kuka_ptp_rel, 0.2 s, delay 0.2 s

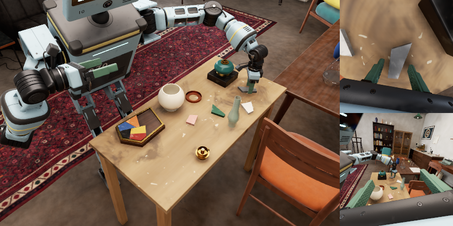R joints 90 40 -14 104 -56 73 -44, 470 -167 1260, 4 100 -7, 94 -2 34, 110. L joints 127 69 -122 69 -78 68 -138, 496 600 803, 0 0 -100, -72 70 0, 57. Torso joints 386. Base. Camera 1126 -442 1725, -56 45 -70, 62 78 0

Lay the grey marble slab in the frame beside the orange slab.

; hold
